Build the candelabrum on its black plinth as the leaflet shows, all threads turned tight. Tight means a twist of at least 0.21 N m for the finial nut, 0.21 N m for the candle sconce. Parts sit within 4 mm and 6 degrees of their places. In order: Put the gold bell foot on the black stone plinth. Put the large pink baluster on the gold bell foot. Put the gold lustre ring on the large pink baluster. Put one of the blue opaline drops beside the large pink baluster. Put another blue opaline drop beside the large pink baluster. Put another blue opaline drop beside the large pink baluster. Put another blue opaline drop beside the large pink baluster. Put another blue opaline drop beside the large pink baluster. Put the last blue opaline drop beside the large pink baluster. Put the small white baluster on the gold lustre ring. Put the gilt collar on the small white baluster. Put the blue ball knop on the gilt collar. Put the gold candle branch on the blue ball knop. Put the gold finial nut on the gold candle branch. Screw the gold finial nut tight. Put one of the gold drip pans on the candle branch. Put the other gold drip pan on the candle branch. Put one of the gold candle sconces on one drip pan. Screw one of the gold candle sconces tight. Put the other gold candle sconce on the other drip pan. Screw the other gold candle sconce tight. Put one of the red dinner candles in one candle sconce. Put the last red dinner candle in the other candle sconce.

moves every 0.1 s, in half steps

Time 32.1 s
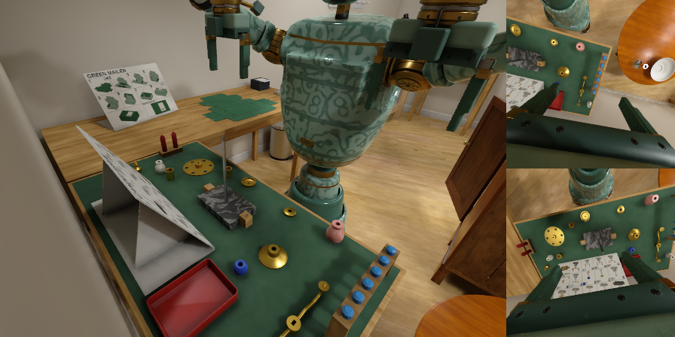C534 R484536414500600500571500430110e460490481 L563535342499600500571500430110e631503350

hold
R502492502 L502492502e502488504
R502476502e508474506 L502478504e504468510
R502462504e512458507 L502462504e505452514
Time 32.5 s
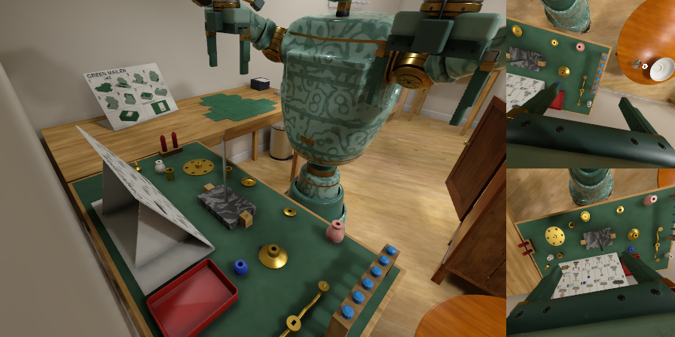C534 R484533414500600500571500430110e461488482 L563531342499600500571500430110e632500351

R502458504e512456505 L502458502e505446512
R500466500e510458504 L500464500e502450510
R498482498e506472502 L498480498e502464508
R498496498
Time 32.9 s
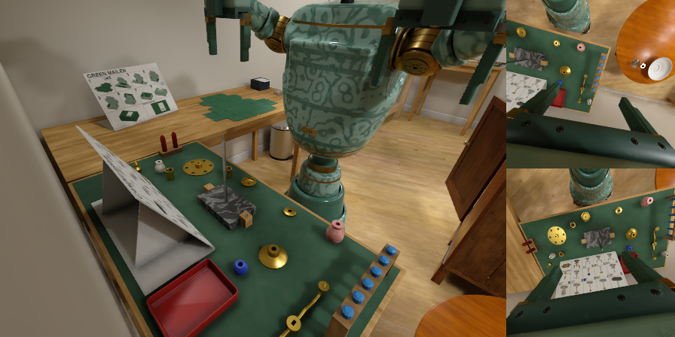C534 R484527414500600500571500430110e463479483 L563525342499600500571500430110e632489353

hold
hold
hold
hold
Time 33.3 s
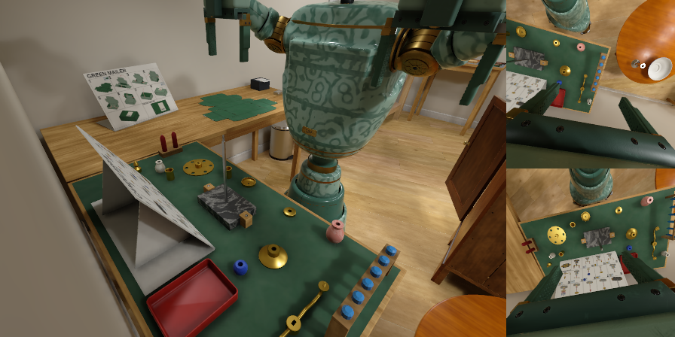C534 R484527414500600500571500430110e463479482 L563525342499600500571500430110e632489353

B501497499
B505486497
B509474494
B510470492
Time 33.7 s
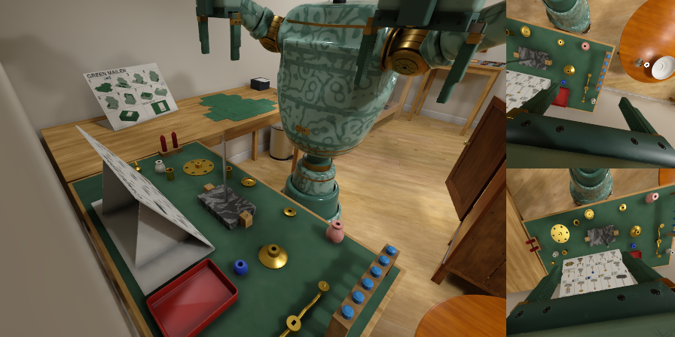C534 R476527419499600500570501429110e457479486 L554525345499600500570501429110e625489355

B509476493
B504488497
hold
hold
